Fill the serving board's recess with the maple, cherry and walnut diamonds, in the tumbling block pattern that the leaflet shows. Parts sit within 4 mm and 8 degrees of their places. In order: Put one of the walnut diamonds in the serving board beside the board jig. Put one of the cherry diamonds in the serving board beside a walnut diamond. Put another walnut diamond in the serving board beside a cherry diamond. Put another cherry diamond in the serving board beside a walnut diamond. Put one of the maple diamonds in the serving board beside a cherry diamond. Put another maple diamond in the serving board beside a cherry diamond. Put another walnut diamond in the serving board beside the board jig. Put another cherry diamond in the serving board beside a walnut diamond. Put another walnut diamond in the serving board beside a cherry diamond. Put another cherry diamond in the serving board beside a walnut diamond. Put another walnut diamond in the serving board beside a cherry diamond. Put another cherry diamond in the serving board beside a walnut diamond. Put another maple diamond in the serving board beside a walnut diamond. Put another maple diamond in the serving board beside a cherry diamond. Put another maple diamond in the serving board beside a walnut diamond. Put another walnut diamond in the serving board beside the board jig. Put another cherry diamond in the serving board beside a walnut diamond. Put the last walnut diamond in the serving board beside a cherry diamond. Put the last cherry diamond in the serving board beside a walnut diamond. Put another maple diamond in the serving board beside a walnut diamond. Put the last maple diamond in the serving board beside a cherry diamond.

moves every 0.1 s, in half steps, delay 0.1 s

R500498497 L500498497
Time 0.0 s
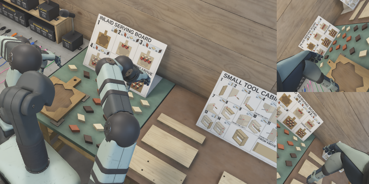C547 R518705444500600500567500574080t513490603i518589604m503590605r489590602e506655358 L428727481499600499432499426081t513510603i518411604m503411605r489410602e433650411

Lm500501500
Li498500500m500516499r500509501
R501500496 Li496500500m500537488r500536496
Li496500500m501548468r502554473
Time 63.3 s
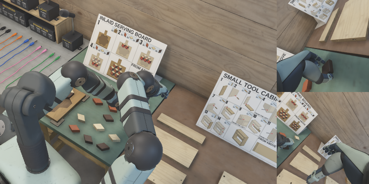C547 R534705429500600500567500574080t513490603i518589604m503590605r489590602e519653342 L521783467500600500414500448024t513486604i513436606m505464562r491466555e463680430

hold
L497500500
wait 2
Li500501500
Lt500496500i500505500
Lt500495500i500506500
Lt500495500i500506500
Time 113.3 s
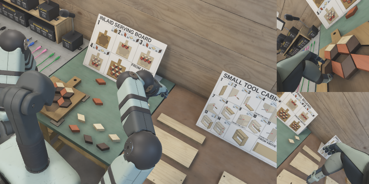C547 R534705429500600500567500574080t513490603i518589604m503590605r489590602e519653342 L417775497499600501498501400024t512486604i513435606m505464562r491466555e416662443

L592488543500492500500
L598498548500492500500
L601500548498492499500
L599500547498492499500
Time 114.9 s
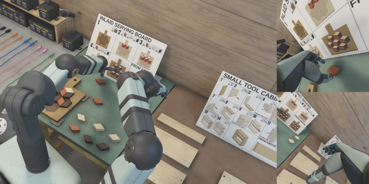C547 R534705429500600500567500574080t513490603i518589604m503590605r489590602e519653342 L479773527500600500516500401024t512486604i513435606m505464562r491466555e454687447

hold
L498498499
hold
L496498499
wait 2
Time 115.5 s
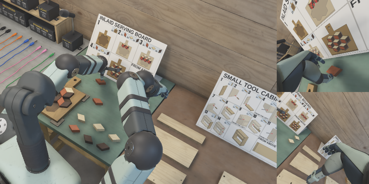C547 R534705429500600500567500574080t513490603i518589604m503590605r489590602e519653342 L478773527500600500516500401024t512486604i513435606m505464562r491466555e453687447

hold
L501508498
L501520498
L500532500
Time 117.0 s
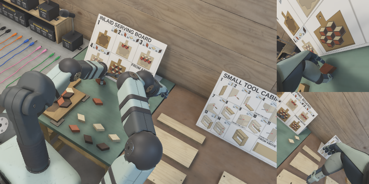C547 R534705429500600500567500574080t513490603i518589604m503590605r489590602e519653342 L479783528500600500517500401022t513485604i513437606m505464562r491466555e455694450

Lt500496500i500505500
Lt500496500
Lt500496499i500506498m500500499
Lt501491498i501511497m500500497r500500498
Lt501487497i502515496
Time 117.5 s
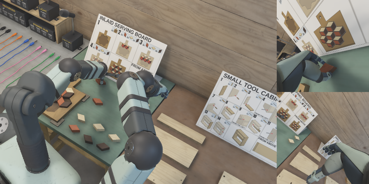C547 R534705429500600500567500574080t513490603i518589604m503590605r489590602e519653342 L479783528500600500517500401016t513481605i513442605m505464562r491466555e455694450

L500488497t501486497i502513497m500500497r500500498
L498470499t501485497i502514497m500500497r500500498
L490454494500508500500r500500498
L473446488500520500500m500500497r500500498
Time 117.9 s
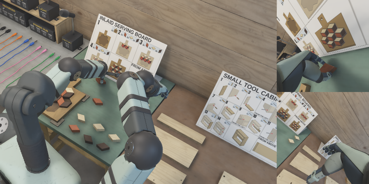C547 R534705429500600500567500574080t513490603i518589604m503590605r489590602e519653342 L479780528500600500516500401015t513481604i513443605m505463558r491466553e454690449

L451454480500528500500t501487497i501513496r500500498
L434474473500534500500t501489498i501511497m500500497r500500498
L425492468500536500500t501491498i501510497r500500498
L422498466500536500500t501492498i501509498m500500498r500499498
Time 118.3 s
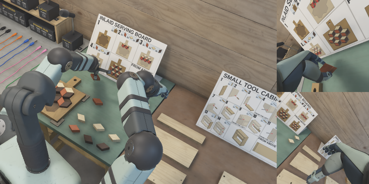C547 R534705429500600500567500574080t513490603i518589604m503590605r489590602e519653342 L468772523500600500495500400015t513481605i513443605m505463555r491466550e443677448

L422498466500536500500i501508498m500499498r500499498
L423496467500536500500t501490498i501509498r500499498
L423496467500536500500t501487497i502511497r500499498
L423496467500538500500t501486497i502513497
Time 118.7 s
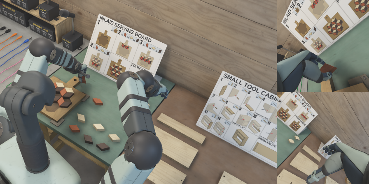C547 R534705429500600500567500574080t513490603i518589604m503590605r489590602e519653342 L452772517500600500468500405016t513481604i513443605m505463553r491465548e428670449

L423498467500538500500t501485496i502513496
L423498467500536500500t501485496i502514496
L423498464500536500500
L423496464502538501500
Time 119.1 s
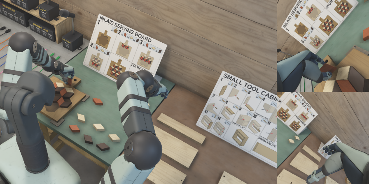C547 R534705429500600500567500574080t513490603i518589604m503590605r489590602e519653342 L435773511500600500444500417015t513480604i513443605m505462553r491464547e412668450

L423496467502538501500
L423498467499538502500i501515496
L425500468499536502500
L428500468500534500500
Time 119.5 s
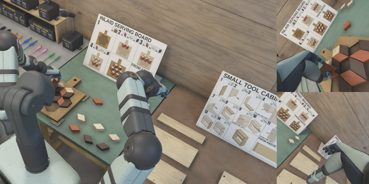C547 R534705429500600500567500574080t513490603i518589604m503590605r489590602e519653342 L419772504500600500423500436015t513480604i513443605m505462553r491464547e399669449

L439504473500530500500t501486497
L459510481500524500500
L478510489500514500500t500487497i502513496
Li502513497
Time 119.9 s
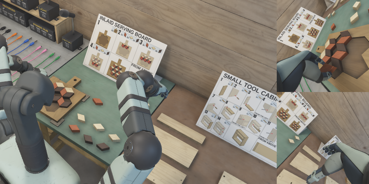C547 R534705429500600500567500574080t513490603i518589604m503590605r489590602e519653342 L408774500500600500412500452016t513481604i512443605m505462553r491464547e392673450

L500500497t500488497i502512497
hold
Li502512497
Lt501489498i502511497
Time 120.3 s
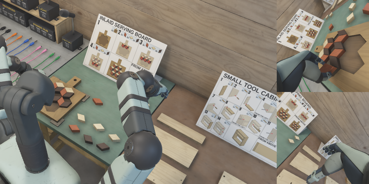C547 R534705429500600500567500574080t513490603i518589604m503590605r489590602e519653342 L407775500500600500412500453016t512481604i512443605m505462553r491464547e392673450

hold
L501502496t501488498
L501504496497500500500
L500508494t501486497i501513497
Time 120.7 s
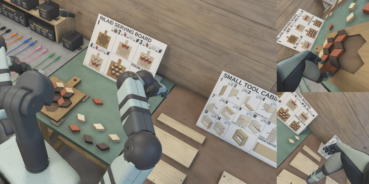C547 R534705429500600500567500574080t513490603i518589604m503590605r489590602e519653342 L407775499500600499412500453016t512481605i513443605m505462553r491464547e392673451

L500508497
L501508498t501488497i501512497
L503508500t502490498i502510498
L504510498t501492498i501508498
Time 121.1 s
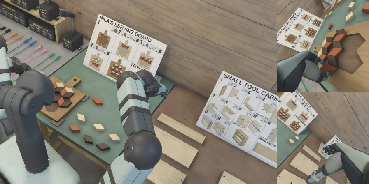C547 R534705429500600500567500574080t513490603i518589604m503590605r489590602e519653342 L408778499500600498412500453016t512481605i512443606m505462553r491464547e391675452

L501510498t501493498i501507498
L500508497t500493499m500500501r500500501
L500508497t500491498i501508498
L500506497t501487497i502512497
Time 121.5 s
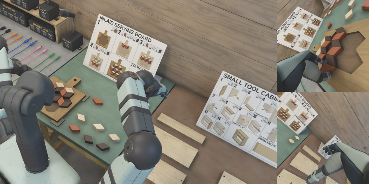C547 R534705429500600500567500574080t513490603i518589604m503590605r489590602e519653342 L408780499500600498412500453016t512481604i512443605m505463553r491464548e391676453

L500504497t501484496i502514496
L500502497r500500499
Li502515496m500500499
hold
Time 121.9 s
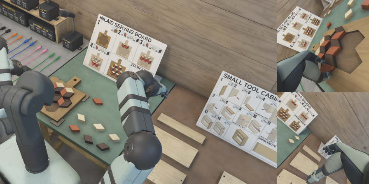C547 R534705429500600500567500574080t513490603i518589604m503590605r489590602e519653342 L408781499500600498412500453016t512481604i512443605m505463553r491464547e391677453

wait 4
L501498496
hold
hold
Lt501486497i502513497
Lt500494499i501506499
